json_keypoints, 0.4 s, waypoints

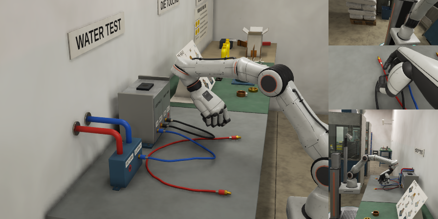R 480 -391 71, -3 -41 -91, -82 53 -21, 15, tips 24 41 155, 25 92 157, 9 62 105, -14 57 93, -31 55 85. Base. Camera 403 1317 777, 16 -92 -35, -99 -17 -2
{"arm": {"points": [483.9, -341.8, 180.0, 494.2, -399.9, 74.1, 465.6, -381.4, 66.9], "thumb": [24.4, 40.9, 154.9], "index": [24.7, 92.2, 157.1], "middle": [8.9, 62.0, 105.1], "ring": [-13.9, 57.1, 93.3], "little": [-30.6, 55.2, 84.6]}, "base": [0.0, 0.0, 0.000]}

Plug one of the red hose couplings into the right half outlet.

{"arm": {"points": [465.2, -344.1, 173.9, 447.1, -396.1, 65.9, 429.7, -367.0, 60.3], "thumb": [24.5, 40.9, 154.8], "index": [24.6, 92.2, 157.0], "middle": [8.8, 62.0, 105.2], "ring": [-14.0, 57.1, 93.0], "little": [-30.2, 55.2, 84.6]}, "base": [0.2, 0.0, 0.000]}
